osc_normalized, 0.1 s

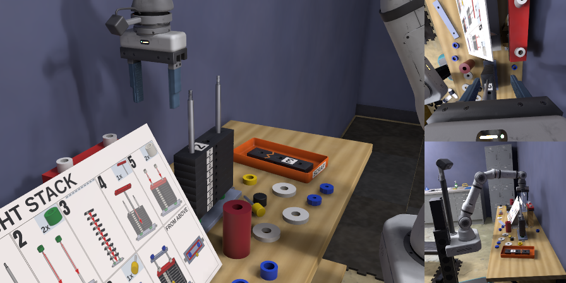R 616 23 1121, 0 -1 -100, 96 -26 0, 68. Camera 347 801 1378, 19 -90 -39, -98 -21 0

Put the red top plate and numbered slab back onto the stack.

[0.113, 0.088, -0.006, 0.000, 0.000, 0.000, -0.24]
